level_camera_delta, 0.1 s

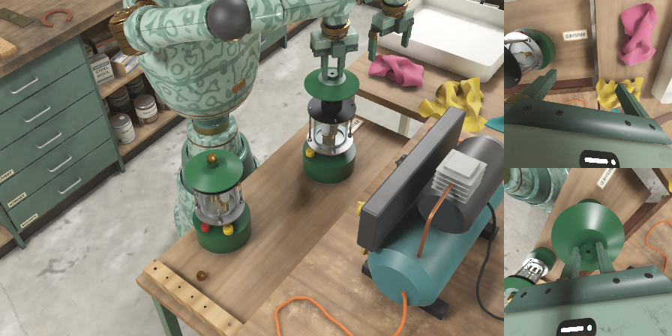R 155 854 1156, 0 100 0, 99 0 17, 29. L 333 901 1317, 0 100 0, 86 0 51, 110. Base. Camera 1209, -5 72 69, 100 6 0

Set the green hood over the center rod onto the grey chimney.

R503519504500500499471 L500500499 B500500500
